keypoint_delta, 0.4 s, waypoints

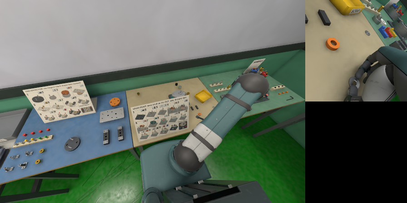R 461 822 390, 0 100 0, 74 0 68, 9, tips 17 29 106, 18 63 108, 6 43 70. Base. Camera 818, 0 80 60, 100 0 0

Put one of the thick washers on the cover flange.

R500496500507500506493500494t500502499i501496499m500500495 B500500500
